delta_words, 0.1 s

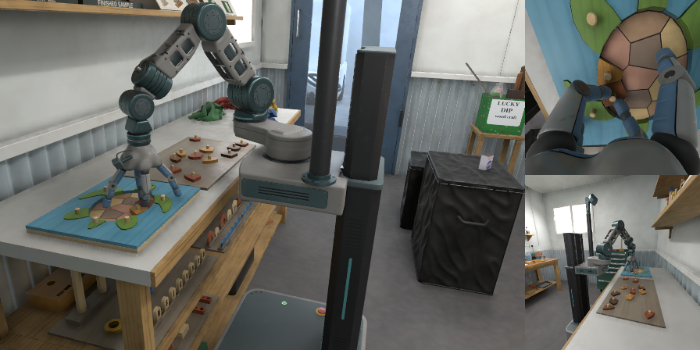R -318 466 994, -1 100 1, -46 -2 89, 14, tips 0 -16 156, 98 0 155, 0 17 156, -97 0 155. Base. Camera 1309, 1 36 93, 100 -3 0

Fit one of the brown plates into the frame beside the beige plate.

R open 12t500494501i519500489m500506501r481500489 B500500500
